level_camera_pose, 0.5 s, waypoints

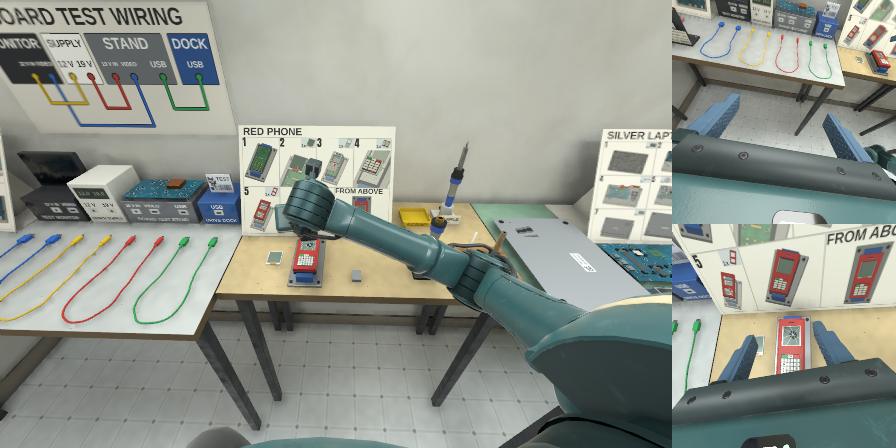R -67 352 458, -14 69 71, 98 2 17, 73. L -559 273 -24, 3 50 87, 100 4 -6, 110. Base. Head -22 38. Camera 486, 0 61 79, 100 0 0
R483588364486569571598502517073 L360568244503550587600504494110 B500500500 E500500

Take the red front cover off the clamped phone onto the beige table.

R483592365502571570600499498068
